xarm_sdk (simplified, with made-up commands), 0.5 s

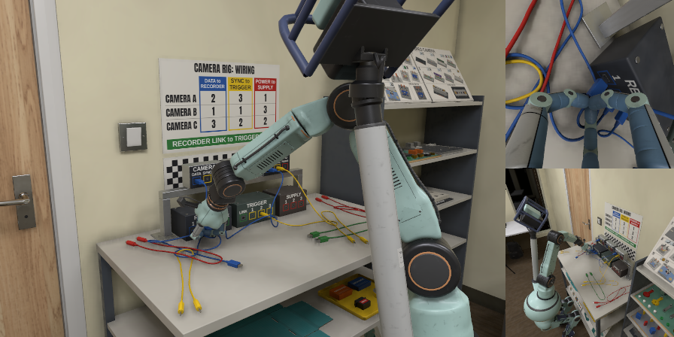R 536 229 883, 62 -4 -78, 30 -91 29, 1, tips 0 -9 133, 6 3 131, -7 6 134. Base. Camera -403 773 1296, 77 -61 -20, -62 -79 0
arm.set_servo_cartesian([535.6, 228.8, 882.9, 159.9, -33.8, 29.9])
arm.set_gripper_position(5)
arm.move_thumb(0.0, -9.1, 133.1)
arm.move_index(5.5, 3.0, 131.0)
arm.move_middle(-7.5, 6.2, 133.5)
base.move(0.0, 0.0, 0.0)

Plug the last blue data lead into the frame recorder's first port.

arm.set_servo_cartesian([540.9, 226.3, 879.6, 159.9, -33.9, 29.9])
arm.set_gripper_position(0)
arm.move_thumb(0.0, -4.2, 130.0)
arm.move_index(2.0, 1.0, 128.5)
arm.move_middle(-1.0, 0.7, 128.1)
